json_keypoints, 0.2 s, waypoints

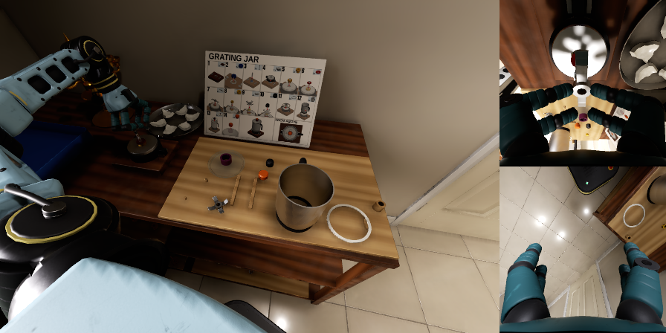R 365 -298 380, 0 0 -100, 48 88 0, 112, tips 19 -66 131, 19 66 131, -19 66 131, -19 -66 131. L 358 604 132, 10 -26 -96, 93 36 0, 18, tips 19 16 109, 19 -18 109, -19 -14 107, -19 14 108. Base. Head 33 49. Camera 118 44 526, 55 36 -75, 54 -84 0
{"right": {"points": [364.7, -297.4, 500.4, 333.4, -355.4, 380.4, 396.7, -239.9, 380.3], "thumb": [18.6, -65.9, 131.2], "index": [18.6, 65.7, 131.2], "middle": [-18.6, 65.8, 131.2], "ring": [-18.6, -65.7, 131.2]}, "left": {"points": [346.7, 634.7, 247.3, 375.8, 610.6, 131.9, 340.6, 596.9, 132.0], "thumb": [18.6, 15.7, 109.2], "index": [18.6, -18.2, 109.3], "middle": [-18.6, -13.9, 107.4], "ring": [-18.6, 14.5, 107.5]}, "base": [0.0, 0.0, 0.000], "head": [0.573, 0.851]}

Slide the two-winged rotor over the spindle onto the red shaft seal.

{"right": {"points": [364.7, -297.7, 500.4, 333.3, -355.5, 380.4, 396.6, -240.0, 380.4], "middle": [-18.6, 65.7, 131.2]}, "left": {"points": [340.7, 637.2, 241.4, 362.5, 610.2, 126.0, 341.5, 602.0, 126.1], "thumb": [18.6, 13.6, 108.1], "index": [18.6, -14.4, 107.3], "middle": [-18.6, -13.8, 107.5]}, "base": [0.1, -0.2, 0.000]}
